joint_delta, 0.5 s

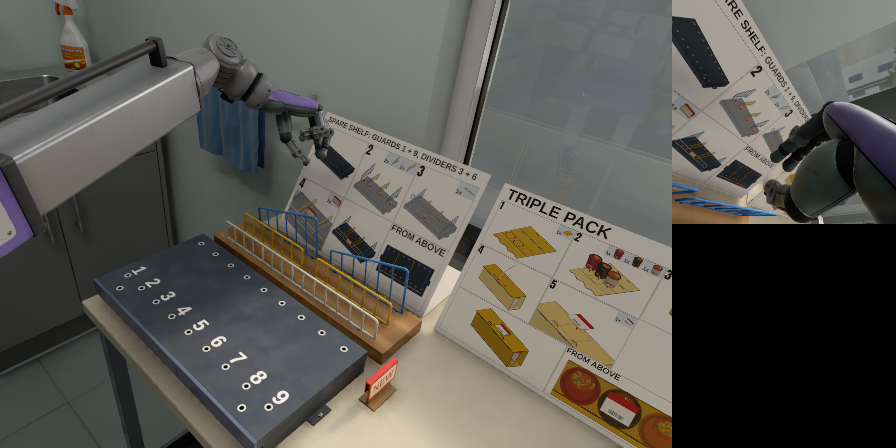R joints -31 99 274 -49 -72 35, 830 304 1110, 16 -44 -88, 97 -9 22, 16, tips 15 32 122, 24 63 123, 6 63 122, -9 31 79, -18 32 70. Torso joints 657. Base. Camera 376 -385 1474, 51 68 -53, 82 -56 8

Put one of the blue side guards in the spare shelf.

R458447530493529354500t500500500i501500500m500500500r500500500l500500500
